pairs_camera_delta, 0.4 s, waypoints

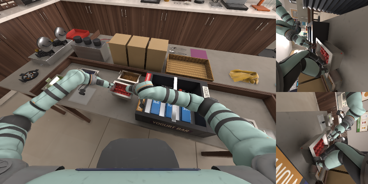R -32 -6 598, 16 9 98, -94 -27 18, 0, tips 13 33 104, 18 43 106, 7 44 105. L -188 -51 629, 21 -8 97, -94 -28 18, 0, tips 14 -34 104, 21 -44 106, 4 -45 105. Base. Head 0 50. Camera 606, 0 -56 -83

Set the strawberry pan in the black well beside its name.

R: position x=+1 y=-58 z=-87 rotation rx=+0.0 ry=+0.2 rz=+0.0 thumb thumb_x=+4 thumb_y=+30 thumb_z=-17 index index_x=-3 index_y=-24 index_z=-13 middle middle_x=-2 middle_y=-10 middle_z=-6 | L: position x=-1 y=-59 z=-89 rotation rx=+0.1 ry=+0.0 rz=+0.0 thumb thumb_x=+4 thumb_y=-30 thumb_z=-17 index index_x=-6 index_y=+18 index_z=-9 middle middle_x=+0 middle_y=+14 middle_z=-8 | head pan=-0.1 tilt=-0.1
